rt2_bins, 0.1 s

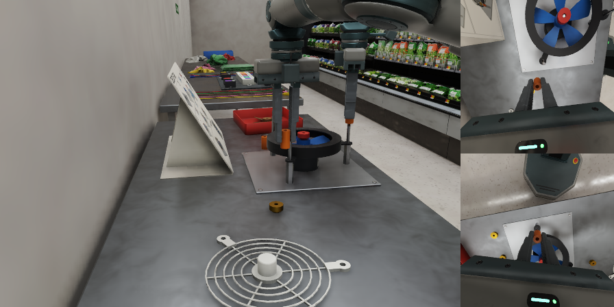R 458 -56 967, 0 0 -100, -5 100 0, 20. L 593 163 959, 0 0 -100, -92 -39 0, 20. Camera 469 959 1189, 29 -90 -32, -96 -29 -3

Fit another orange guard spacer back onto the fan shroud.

0 128 128 128 128 128 128 255 127 119 131 127 128 120 255
